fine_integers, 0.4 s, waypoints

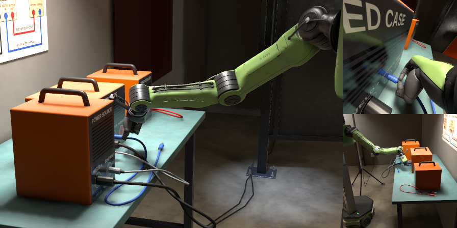R 421 -677 49, 23 -24 -94, -67 -74 3, 0, tips 16 34 107, 19 54 109, 6 45 63, -10 43 56. Base. Camera 1166 770 588, -52 -81 -27, -84 54 1
42122,-67678,4895,27638,-10576,4623,0,1580,3447,10691,1871,5374,10878,636,4519,6254,-994,4293,5566,0,0,0

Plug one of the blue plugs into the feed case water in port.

42792,-68137,4985,27715,-10407,4815,0,1940,4900,9889,2170,4130,10019,636,4437,6313,-992,4297,5559,-8,-1,1
